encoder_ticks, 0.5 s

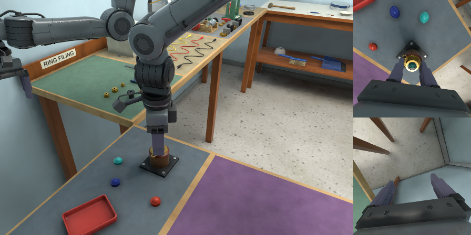R joints 16 3 30 84 25 -97 42, 479 -460 98, 13 10 -99, 99 -12 12, 94. L joints 82 6 -125 86 -54 -6 -68, 415 33 71, 0 0 -100, -85 -52 0, 41. Torso joints 612. Base. Camera 855 318 515, -73 -39 -57, -47 88 1
2235,2077,2386,3007,2338,944,2525,94,2977,2117,626,3028,1435,1979,1277,41,612,0,0,2048

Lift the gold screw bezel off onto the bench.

2235,2078,2386,3008,2339,943,2525,94,2988,2112,611,3035,1449,1984,593,41,611,0,0,2048
